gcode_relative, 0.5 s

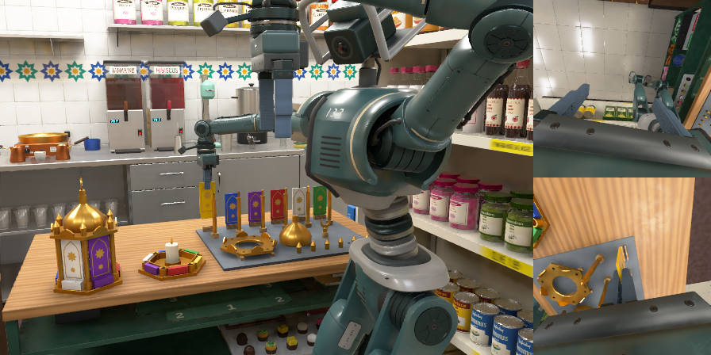R 356 -694 183, 1 0 -100, 17 -98 0, 3. L 305 359 484, 0 0 -100, 0 -100 0, 110. Base. Camera 429 1016 538, -17 -97 -19, -99 17 -1

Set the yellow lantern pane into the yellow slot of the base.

T1 G91 G1 X43.6 Y84.7 Z8.6 A0.2 B-0.1 C14.4 S0.4
